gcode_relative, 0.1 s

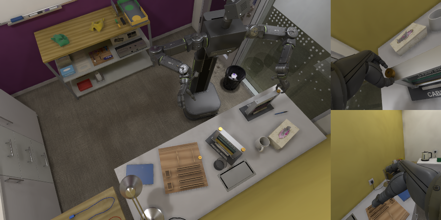R 562 -402 1296, 80 28 -53, 47 -84 27, 81, tips 13 -10 103, 18 89 104, 3 90 105, -11 90 102, -24 88 86. L 468 390 989, 0 0 -100, -88 -48 0, 19, tips 13 -17 104, 13 -61 105, 6 -36 62, -8 -34 55, -18 -34 48. Base. Camera 1046 -633 2291, -43 8 -90, 22 98 -2

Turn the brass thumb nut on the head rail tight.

T2 G91 G1 X0.0 Y0.0 Z0.0 A0.0 B0.0 C0.0 S13.4
T2 M100 (thumb) -0.1 -2.1 0.0
T2 M100 (index) 0.0 2.0 0.0
